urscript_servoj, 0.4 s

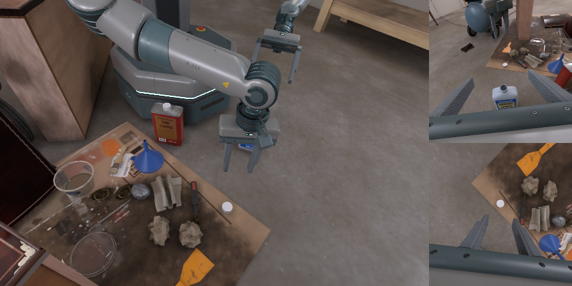R joints 48 26 -62 65 54 -80 -107, 669 -250 255, 0 0 -100, -64 -76 0, 55. L joints 45 50 -101 114 -32 -20 -97, 481 78 329, 48 -72 -50, -83 -55 0, 128. Torso joints 328. Camera 880 -560 748, -47 47 -74, 64 77 8
servoj([0.8445, 0.4621, -1.0811, 1.1393, 0.9442, -1.4012, -1.8725]) # right
rq_move(145) # right
servoj([0.7856, 0.8750, -1.7670, 1.9875, -0.5515, -0.3533, -1.7011]) # left
rq_move(1) # left
set_torso([0.328])

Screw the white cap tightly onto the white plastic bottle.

servoj([0.8411, 0.4596, -1.0796, 1.1326, 0.9413, -1.3959, -1.8764]) # right
servoj([0.7786, 0.8726, -1.7640, 1.9788, -0.5649, -0.3492, -1.6918]) # left
rq_move(0) # left
set_torso([0.285])
